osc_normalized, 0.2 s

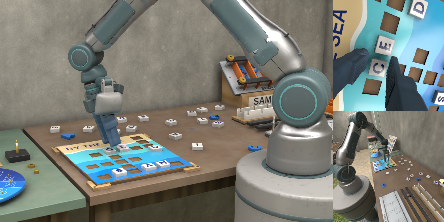R 487 214 46, -23 -18 -96, -95 24 19, 33. Base. Camera -692 1089 528, 71 -65 -26, -67 -74 0

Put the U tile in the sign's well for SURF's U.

[0.112, -0.098, 0.032, 0.026, -0.005, -0.028, 0.18, 0.000, 0.000, 0.000]
